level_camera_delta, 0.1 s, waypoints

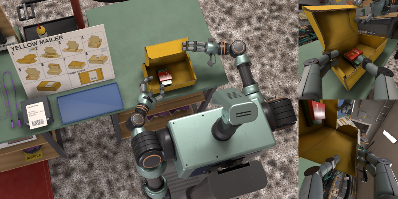R 222 1573 817, -99 9 7, -11 -94 -31, 41, tips 0 -29 145, 12 29 147, -12 29 147. L 91 1663 674, 40 26 88, 87 19 -45, 46, tips 0 32 145, 12 -31 146, -12 -32 146. Base. Camera 2583, 3 94 34, 100 -4 0

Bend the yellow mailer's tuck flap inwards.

R500505501501500499501t500494501i500492498m500497499 L501512498499501502505t500504501i500500500m500501500 B500500500
